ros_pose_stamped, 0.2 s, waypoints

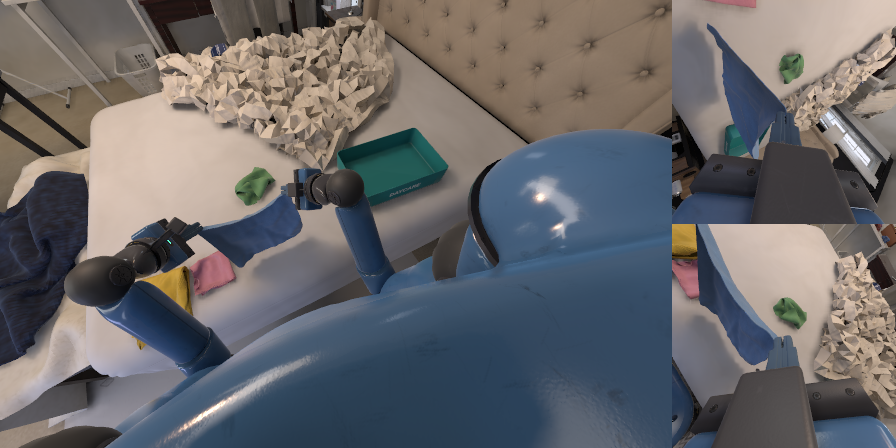R 477 -79 319, 69 40 -60, 72 -34 60, 1. L 472 170 314, 64 -37 -67, 76 18 63, 1. Base. Camera 88 -29 809, 42 -22 -88, -45 -89 0
right_pose: {position: {x: 0.4765, y: -0.0791, z: 0.3185}, orientation: {x: 0.689, y: 0.571, z: 0.440, w: 0.072}}
right_gripper: {position: 0.0013}
left_pose: {position: {x: 0.4722, y: 0.1698, z: 0.3145}, orientation: {x: 0.632, y: 0.661, z: 0.098, w: 0.394}}
left_gripper: {position: 0.0005}
base: {forward: 0.0000, left: 0.0000, turn_left: 0.000}

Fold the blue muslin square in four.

right_pose: {position: {x: 0.4787, y: -0.0809, z: 0.3081}, orientation: {x: 0.690, y: 0.572, z: 0.437, w: 0.071}}
right_gripper: {position: 0.0020}
left_pose: {position: {x: 0.4731, y: 0.1701, z: 0.3068}, orientation: {x: 0.633, y: 0.663, z: 0.096, w: 0.388}}
left_gripper: {position: 0.0000}
base: {forward: 0.0000, left: -0.0001, turn_left: 0.000}
